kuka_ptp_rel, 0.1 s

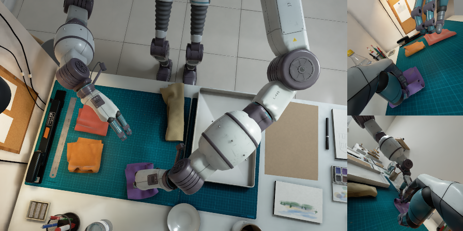R joints 30 28 -9 116 62 -52 -31, 667 -135 118, 36 37 -86, 59 62 52, 50, tips 21 23 153, 30 93 155, 6 93 155. L joints 92 25 -85 67 101 -45 -46, 832 -13 29, 2 -6 -100, -28 96 -6, 1, tips 23 -50 151, 29 -71 154, 6 -71 153. Torso joints 466. Base. Camera 871 78 1038, -29 -3 -96, -14 99 1

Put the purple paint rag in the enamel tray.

R: GRIP(50.3)
L: PTP_REL {A1 0.18, A2 0.14, A3 0.03, A4 0.30, A5 -0.08, A6 -0.13, A7 0.28}
L: GRIP(0.0)
L: SET_index({index_x 0.2, index_y 1.2, index_z 0.2})
L: SET_middle({middle_x -0.3, middle_y 1.7, middle_z 0.3})
